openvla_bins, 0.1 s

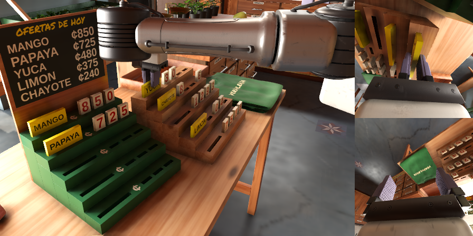R 461 -389 989, -1 87 49, -78 30 -54, 94. L -83 -120 967, -1 87 49, -88 -24 41, 17. Camera 573, 1 -87 -49

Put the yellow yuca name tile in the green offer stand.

128 128 128 128 128 128 255 128 128 128 128 128 128 0
